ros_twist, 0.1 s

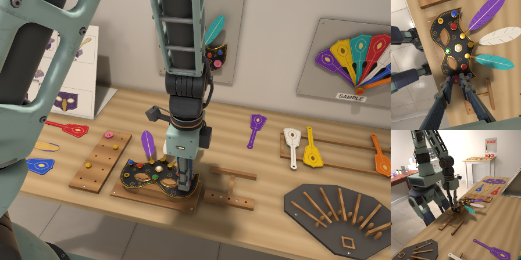R 375 -136 78, -1 1 -100, 100 -2 -1, 22. Camera -31 -232 615, 73 14 -67, 21 -98 3

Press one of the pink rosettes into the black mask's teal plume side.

twist: {linear: {x: 0.000, y: 0.000, z: 0.000}, angular: {x: 0.00, y: 0.00, z: 0.00}}
gripper: {position: 0.000}
